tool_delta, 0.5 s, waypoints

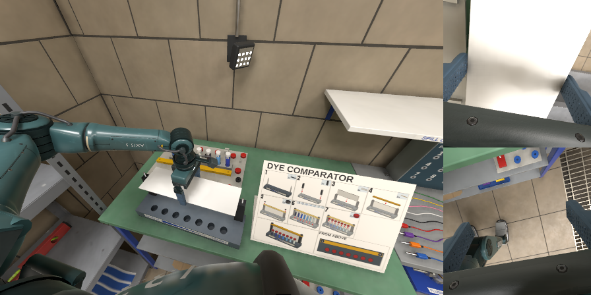R 400 575 -15, 8 94 32, 96 1 -28, 110. L -110 480 347, 0 100 0, -29 0 -96, 107. Base. Head 15 40. Camera 1438, 0 64 76, 100 0 0

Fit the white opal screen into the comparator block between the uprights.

R500500500 L499500499500500500503 B500500500
